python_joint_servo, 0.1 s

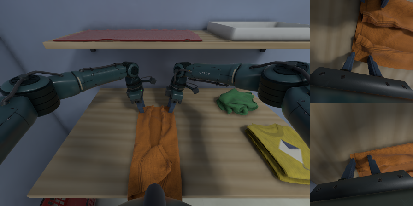R joints 97 15 -112 59 -65 70 -52, 590 -80 804, 0 17 -99, -100 0 0, 37. L joints 91 15 -98 58 103 -77 -50, 589 65 805, 0 -18 -98, -100 2 -1, 38. Torso joints 265. Base. Head 0 38. Camera 116 0 1206, 79 0 -62, 0 -100 0
right.servo_j([1.701, 0.261, -1.960, 1.024, -1.134, 1.226, -0.906])
right.gripper.move(0.037)
left.servo_j([1.583, 0.260, -1.711, 1.008, 1.790, -1.337, -0.869])
left.gripper.move(0.038)
torso.move(0.265)
base.move(0.000, 0.000, 0.000)
head.move(-0.002, 0.663)

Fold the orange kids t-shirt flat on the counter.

right.servo_j([1.696, 0.260, -1.962, 1.024, -1.137, 1.220, -0.906])
left.servo_j([1.577, 0.259, -1.712, 1.006, 1.787, -1.332, -0.869])
head.move(-0.002, 0.662)
